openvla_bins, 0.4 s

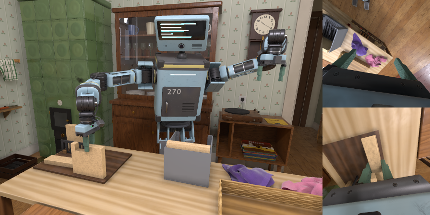R -333 185 897, -1 97 23, -29 22 -93, 28. L 571 -152 1013, -2 97 23, 99 0 11, 110. Base. Camera 543, 2 -97 -22

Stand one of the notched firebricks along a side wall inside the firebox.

140 66 115 127 103 123 2 128 128 128 128 128 128 255 128 128 128
